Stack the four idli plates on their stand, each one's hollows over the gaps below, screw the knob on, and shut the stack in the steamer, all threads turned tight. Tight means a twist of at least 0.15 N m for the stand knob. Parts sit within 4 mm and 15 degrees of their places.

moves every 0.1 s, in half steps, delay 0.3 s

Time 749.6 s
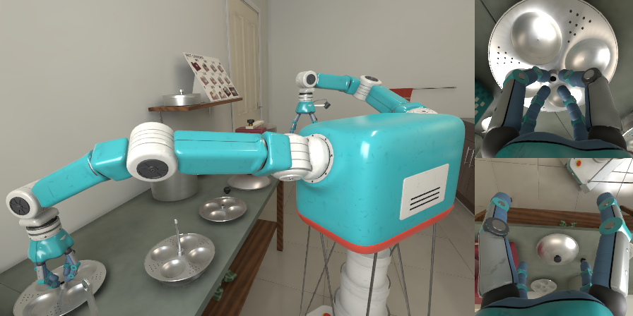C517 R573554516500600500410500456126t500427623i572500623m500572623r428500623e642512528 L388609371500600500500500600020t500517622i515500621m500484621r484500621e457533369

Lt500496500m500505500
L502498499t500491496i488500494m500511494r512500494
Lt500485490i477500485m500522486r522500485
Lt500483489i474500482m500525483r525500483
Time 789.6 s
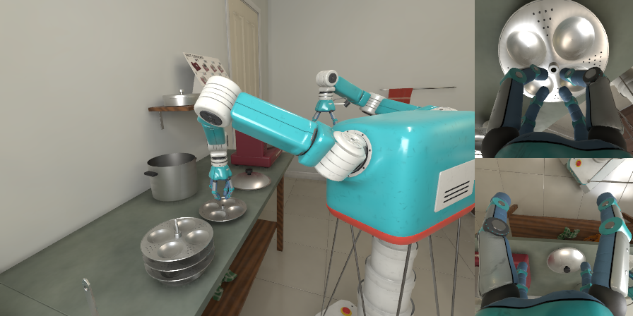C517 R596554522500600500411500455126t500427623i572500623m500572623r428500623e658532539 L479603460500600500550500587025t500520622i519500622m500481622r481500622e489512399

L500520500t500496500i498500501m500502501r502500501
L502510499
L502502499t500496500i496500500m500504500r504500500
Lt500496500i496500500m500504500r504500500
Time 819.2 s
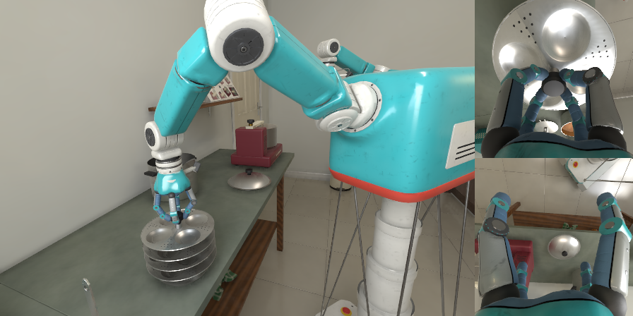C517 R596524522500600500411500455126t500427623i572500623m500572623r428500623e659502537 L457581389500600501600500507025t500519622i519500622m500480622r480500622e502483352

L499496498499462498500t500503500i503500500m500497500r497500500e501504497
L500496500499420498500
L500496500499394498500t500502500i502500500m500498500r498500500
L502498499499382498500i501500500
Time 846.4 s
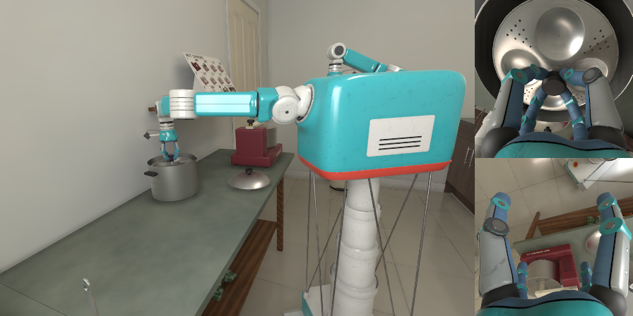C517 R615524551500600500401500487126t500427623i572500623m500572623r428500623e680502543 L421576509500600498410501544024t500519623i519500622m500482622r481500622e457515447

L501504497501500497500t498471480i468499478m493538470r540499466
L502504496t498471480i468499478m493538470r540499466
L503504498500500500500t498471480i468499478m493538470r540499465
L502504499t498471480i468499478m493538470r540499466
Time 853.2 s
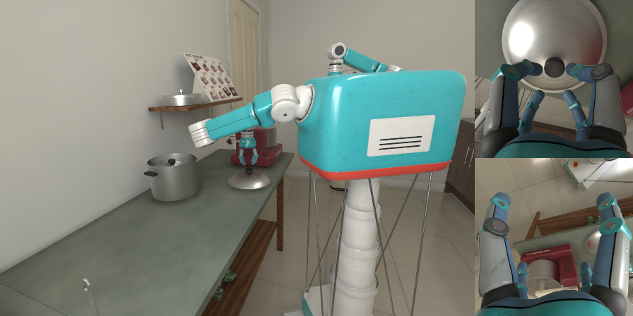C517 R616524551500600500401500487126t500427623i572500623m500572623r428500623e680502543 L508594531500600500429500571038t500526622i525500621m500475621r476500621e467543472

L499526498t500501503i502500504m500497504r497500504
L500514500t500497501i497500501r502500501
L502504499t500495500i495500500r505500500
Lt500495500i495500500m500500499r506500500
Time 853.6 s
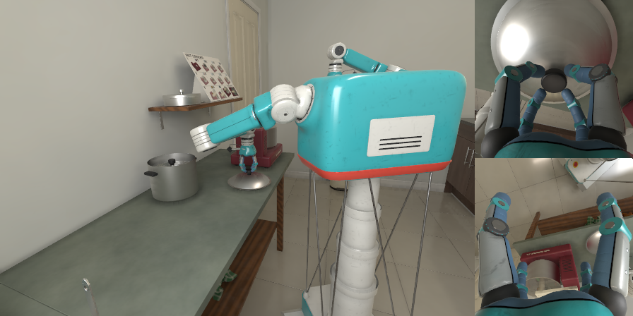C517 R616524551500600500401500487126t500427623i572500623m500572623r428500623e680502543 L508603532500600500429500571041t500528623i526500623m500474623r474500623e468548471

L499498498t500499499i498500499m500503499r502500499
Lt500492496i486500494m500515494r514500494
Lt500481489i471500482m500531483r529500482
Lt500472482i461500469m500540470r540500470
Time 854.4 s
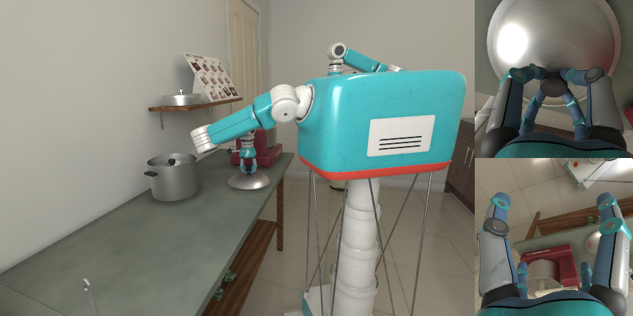C517 R616524551500600500401500487126t500427623i572500623m500572623r428500623e680502543 L508604532500600500429500571029t500520621i520500622m500478622r478500622e468549471

L474410476
L464406466t500478487i466500477m500534477r534500478
L457410458t500475485i463500473m500537473r537500474
L453416456t500474484i462500471m500539471r538500472
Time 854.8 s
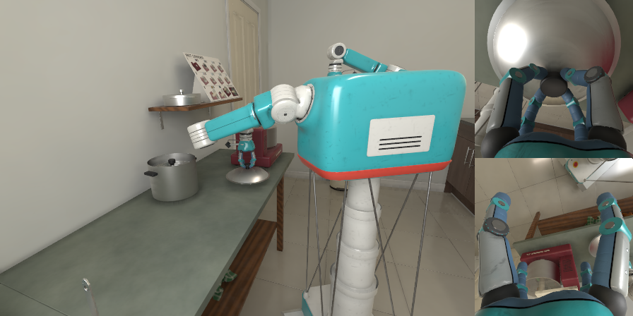C517 R616524551500600500401500487126t500427623i572500623m500572623r428500623e680502543 L506594530500600500429500571029t500520622i520500622m500478622r478500622e466544470

L451418452
L447422452t500475484
L444426452
L448440459
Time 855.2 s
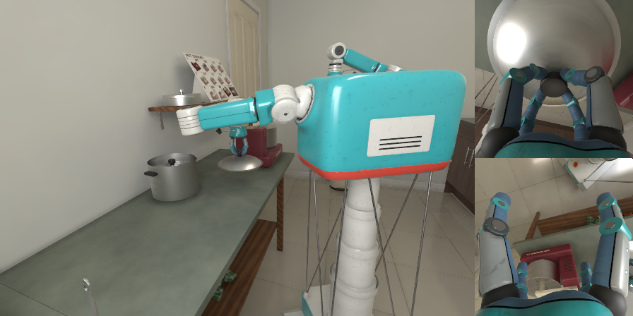C517 R616524551500600500401500487126t500427623i572500623m500572623r428500623e680502543 L496575521500600500429500571028t500520621i520500622m500478622r478500622e460529460

L460458470e508424451
L468472477e518420467
L470476480e537376476
L468474481498500501500e557354490
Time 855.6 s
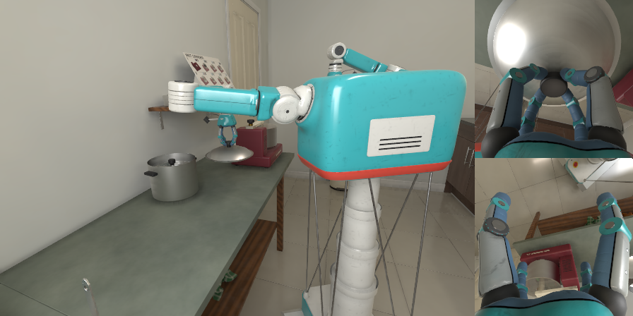C517 R616524551500600500401500487126t500427623i572500623m500572623r428500623e680502543 L486562512500600500429500571028t500520621i520500622m500478622r478500622e458509445

L448470475e562374483
L424472466500500500500
L403476464
L399488466
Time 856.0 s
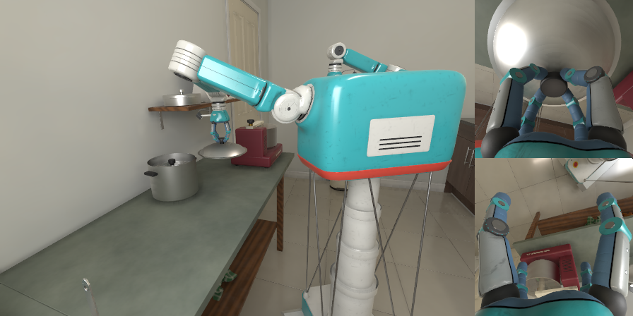C517 R616524551500600500401500487126t500427623i572500623m500572623r428500623e680502543 L479557508500600500429500571028t500520621i520500622m500478622r478500622e465484439

L401496477
L399500490501500502500
L398506504
L402508518
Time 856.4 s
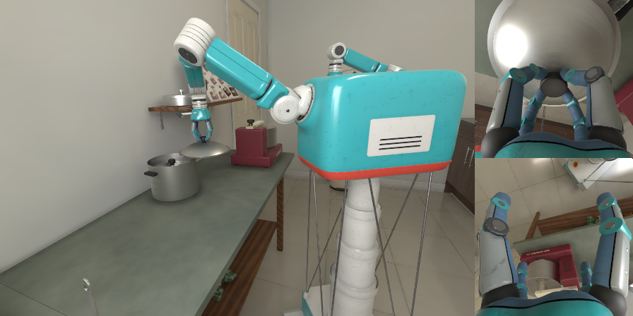C517 R616524550500600500401500487126t500427623i572500623m500572623r428500623e680502543 L458554500501600500429501571028t500520621i520500622m500478622r478500622e473473435

L404512530499502503500
L408516540
L423520535
L444522528
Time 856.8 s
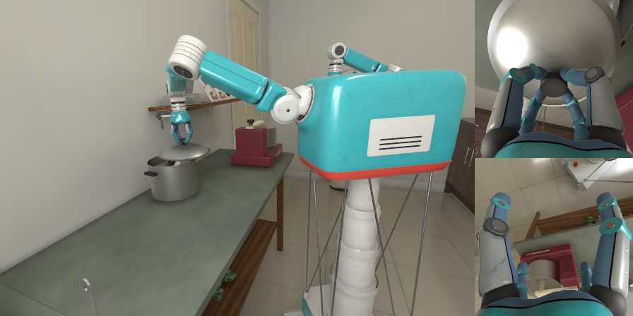C517 R616524551500600500401500487126t500427623i572500623m500572623r428500623e680502543 L436555502501600500429500571028t500520621i520500622m500478622r478500622e467482437

L471510517501498502500
hold
L499496498
L501496497
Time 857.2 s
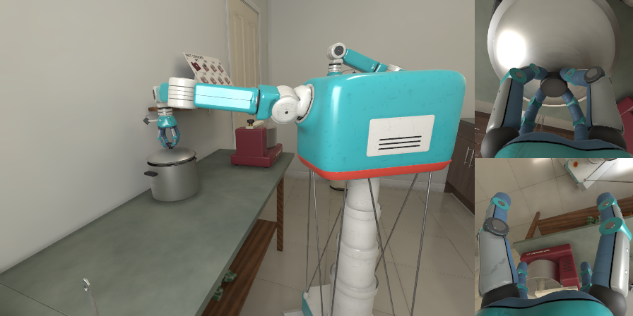C517 R615524551500600500401500487126t500427623i572500623m500572623r428500623e680502543 L421561509501600500429501571028t500520621i520500622m500478622r478500622e458506445

hold
L502498499
L502504499499500498500
L503508501498500497500
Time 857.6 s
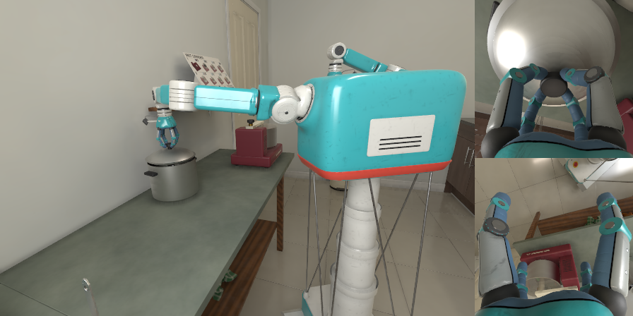C517 R616524551500600500401500487126t500427623i572500623m500572623r428500623e680502543 L421561509500600500429500570028t500520621i520500622m500478622r478500622e458508447

L501508502
L500506500
L501506497
L501508497
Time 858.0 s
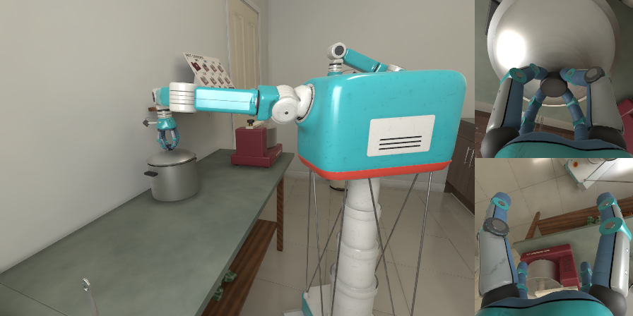C517 R616524551500600500401500487126t500427623i572500623m500572623r428500623e680502543 L421563510502600499429502570028t500520621i520500622m500478622r478500622e458510447

L500508500
L502496499
L501496497m500539469
L499496498
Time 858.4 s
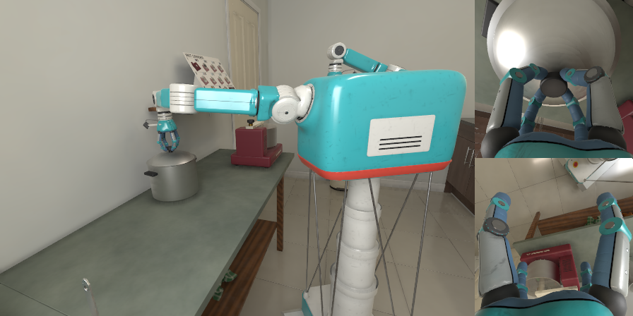C517 R616524551500600500401500487126t500427623i572500623m500572623r428500623e680502543 L421565509502600499429502570028t500520621i520500622m500478622r478500622e458511448

hold
hold
hold
Lt500476485i464501473m500538471r537501474
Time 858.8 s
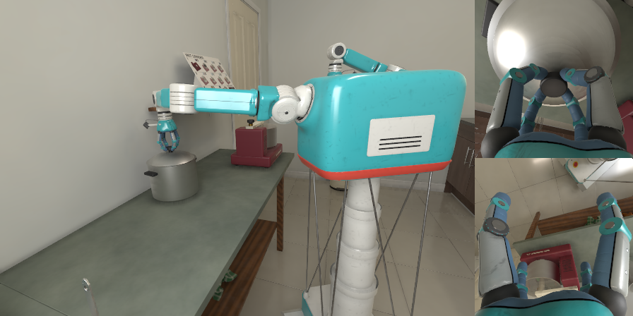C517 R616524551500600500401500487126t500427623i572500623m500572623r428500623e680502543 L421565510502600499429502570028t500520621i520500622m500478622r478500622e458511448

L502498499t500488494i480500490m500521489r520500490
Lt500501500i499500500m500501500r500500501
Lt500502500i501500500m500499500r499500500
L499498498t500502500i502500500m500498500r498500500
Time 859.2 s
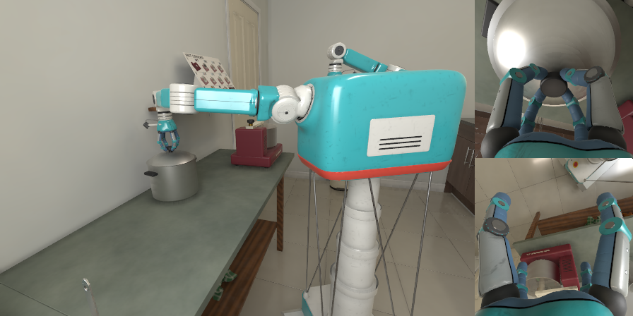C517 R616524551500600500401500487126t500427623i572500623m500572623r428500623e680502543 L421565510502600499429502570028t500520621i520500622m500478622r478500622e458511448

Lt500503500i503500500m500497500r497500500
Lt500508501i509500500m500493500r493500500
Li509500500m500492500r492500500
Li507500500m500494500r494500500
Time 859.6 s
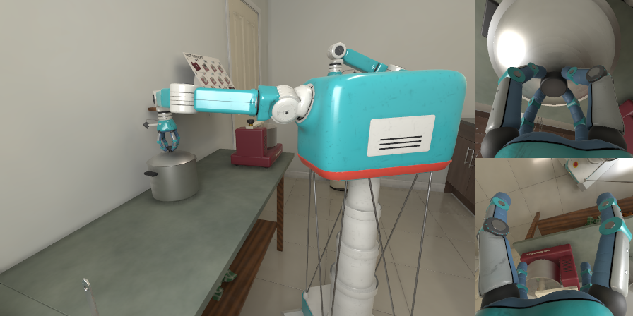C517 R616524551500600500401500487126t500427623i572500623m500572623r428500623e680502543 L421565510502600499429502570034t500523622i523500623m500476623r475500623e458511448

Lt500503501m500497500r497500500
hold
L502478499t500510500i509500500m500491500r491500500
L503450498t500510500i510500500m500490500r490500500
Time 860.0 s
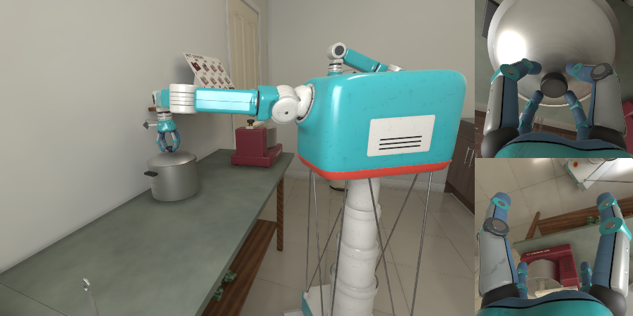C517 R616524551500600500401500487126t500427623i572500623m500572623r428500623e680502543 L421565510502600499429502570048t500530623i531500623m500469623r468500623e458511448

L521426492t500509500
L547420486
L571424479
L586436477
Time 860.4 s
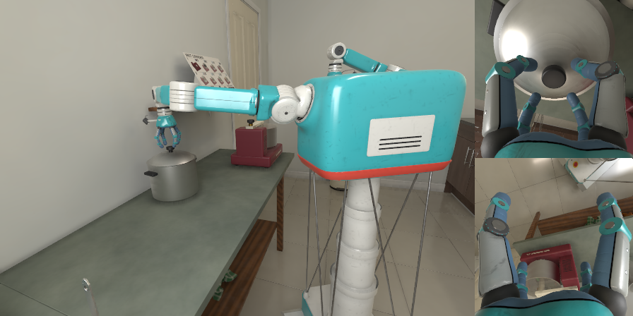C517 R616524551500600500401500487126t500427623i572500623m500572623r428500623e680502543 L422558509502600499429502570064t500539623i538500623m500461623r461500623e458509448

L585452478501500497500
L572464481
L546476487
L518490492
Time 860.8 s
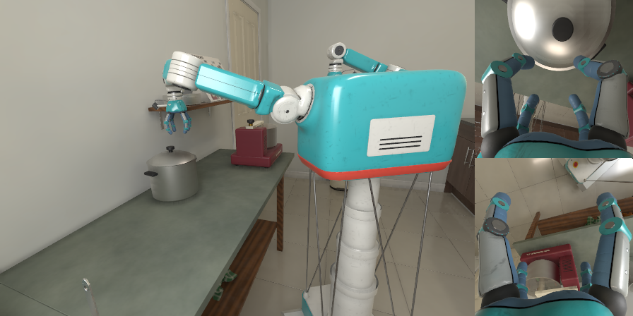C517 R616524550500600500401500487126t500427623i572500623m500572623r428500623e680502543 L437544506501600499429501570070t500542623i541500623m500459623r459500623e462491439

hold
hold
L500496500
hold
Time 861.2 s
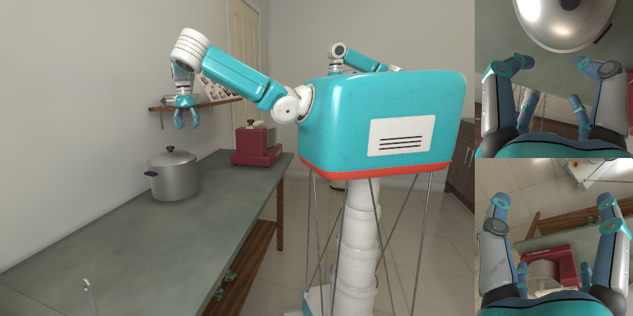C517 R616524551500600500401500487126t500427623i572500623m500572623r428500623e680502543 L445540503502600500429501570070t500542623i541500623m500459623r458500623e469478436

hold
hold
hold
hold
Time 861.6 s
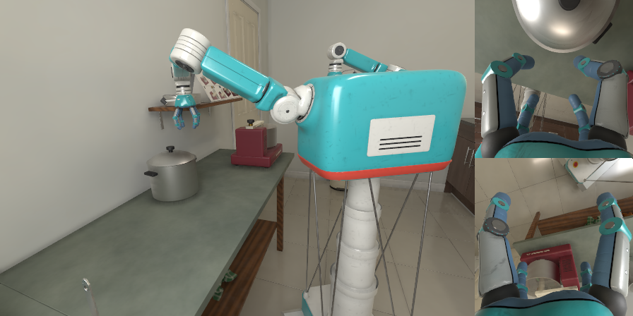C517 R616524551500600500401500487126t500427623i572500623m500572623r428500623e680502543 L445540504502600500429502570070t500542623i541500623m500459623r458500623e469478436

hold
hold
hold
hold
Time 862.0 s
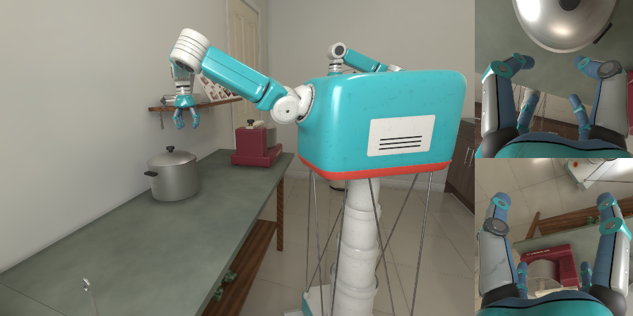C517 R616524551500600500401500487126t500427623i572500623m500572623r428500623e680502543 L445540504502600500429502570070t500542623i541500623m500459623r458500623e469478436

hold
hold
hold
hold
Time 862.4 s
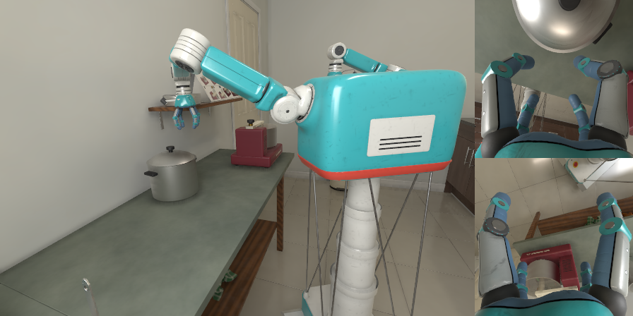C517 R616524551500600500401500487126t500427623i572500623m500572623r428500623e680502543 L445540504502600500429502570070t500542623i541500623m500459623r458500623e469478436

hold
hold
hold
hold
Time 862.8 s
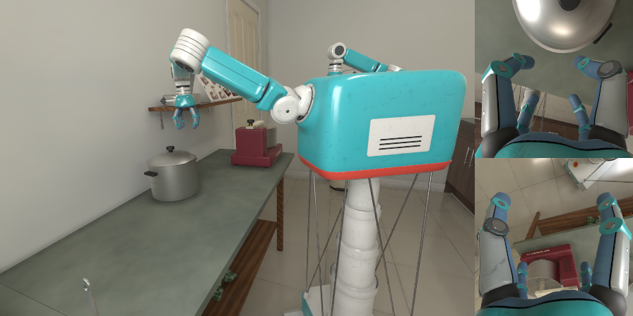C517 R616524551500600500401500487126t500427623i572500623m500572623r428500623e680502543 L445540504502600500429502570070t500542623i541500623m500459623r458500623e469478436

done
